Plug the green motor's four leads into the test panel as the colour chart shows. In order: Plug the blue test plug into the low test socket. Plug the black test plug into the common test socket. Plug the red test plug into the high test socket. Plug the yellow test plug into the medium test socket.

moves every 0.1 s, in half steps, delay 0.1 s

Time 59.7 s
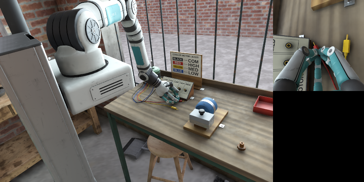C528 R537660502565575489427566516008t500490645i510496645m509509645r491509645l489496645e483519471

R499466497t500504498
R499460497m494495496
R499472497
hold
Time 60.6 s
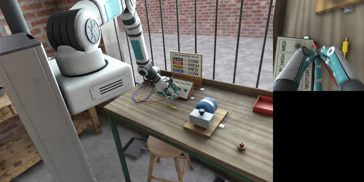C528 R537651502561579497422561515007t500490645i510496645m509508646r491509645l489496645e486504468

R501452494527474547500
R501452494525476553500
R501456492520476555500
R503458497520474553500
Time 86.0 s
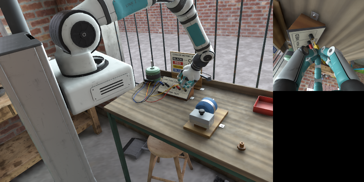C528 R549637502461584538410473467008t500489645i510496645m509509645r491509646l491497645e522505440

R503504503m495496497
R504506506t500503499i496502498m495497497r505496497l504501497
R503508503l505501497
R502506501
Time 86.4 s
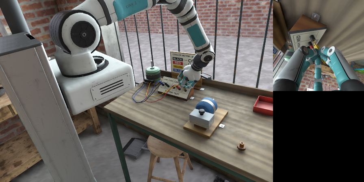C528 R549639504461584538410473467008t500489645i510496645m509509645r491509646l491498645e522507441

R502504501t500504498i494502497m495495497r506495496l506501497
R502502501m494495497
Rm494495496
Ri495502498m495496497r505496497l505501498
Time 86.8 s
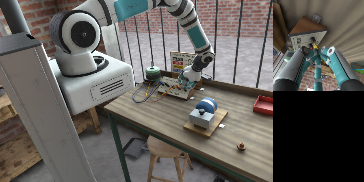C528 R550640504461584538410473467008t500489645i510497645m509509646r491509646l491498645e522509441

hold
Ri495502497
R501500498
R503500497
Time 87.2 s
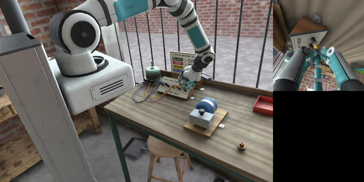C528 R550640504461584538410473467008t500489645i510497645m508510646r491509646l491498645e522509441

R503500497r506495496
R504504500
R504506502
R505508502l505501497
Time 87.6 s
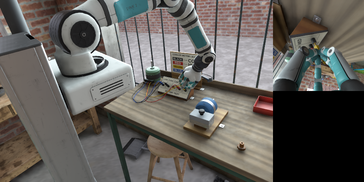C528 R551641504461584538410473467009t500489645i510497645m508510646r491510646l491498645e523510441

R507510505
R508510506m495494496
R508512506
R508512506
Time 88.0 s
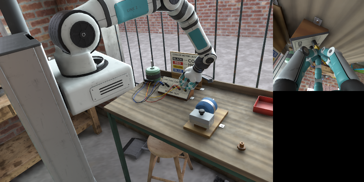C528 R552642505460584538410473466011t500490645i510498645m509513647r491512647l492499645e523514441

R508512506
hold
hold
R499504502
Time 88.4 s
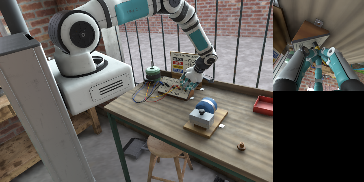C528 R552643506460584538410472466012t500490645i510498645m508513647r491513647l492499645e523515441

R498502499
R496498498
R497496497t500502499i496500498m495493496
R497496497t500495501i504497500m500500498r501500498l496497500
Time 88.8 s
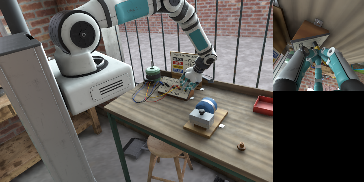C528 R552642506461584538410473467010t500490645i510498645m509512646r491511646l492499645e523513441

R498494495t500480502i518493502m509512500r491513500l481493502
R498490495t500474501i527491502m514521501r486521501l471490502
R498486490t500476501i525492502m514521502r485521501l474491502
R498480486t500486500m509513501r491513501
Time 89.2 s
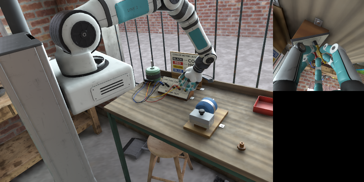C528 R552641505461584538410473467044t500469647i528491646m518524647r483524647l473491647e523511441

R497470481r496506500
R496456474
R491444465
R481430454
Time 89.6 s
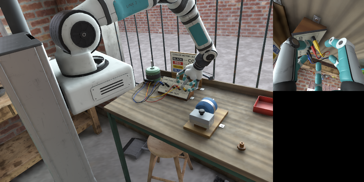C528 R551634501462584538409474467065t500459647i539488647m524533647r476533647l461487647e522500438

R472424446
R464428443
R463438446
R469456458
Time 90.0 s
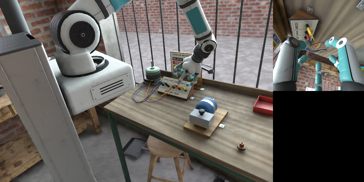C528 R545619489462584538409474467065t500459647i539487647m524533647r476533647l461487647e518482431

R475472472
R487486485
hold
hold
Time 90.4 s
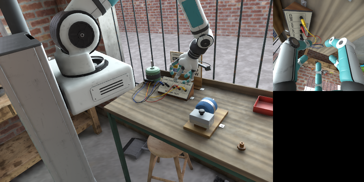C528 R541614485461584538409474467065t500459647i539487647m524533647r476533647l461487647e516477429

hold
hold
hold
hold
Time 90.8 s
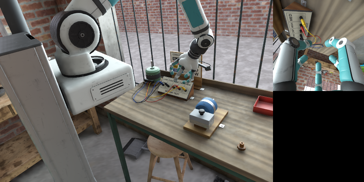C528 R541614485461584538410473467065t500459647i539487647m524533647r476533647l461487647e516477429

hold
hold
hold
hold
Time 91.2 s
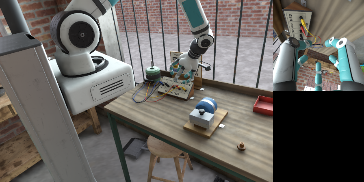C528 R541614485461584538410473467065t500459647i539487647m524533647r476533647l461487647e516477429

hold
hold
hold
hold
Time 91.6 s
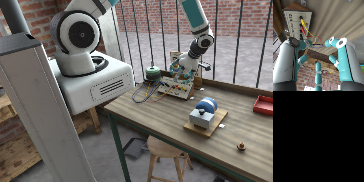C528 R541614485461584538410473467065t500459647i539487647m524533647r476533647l461487647e516477429

done
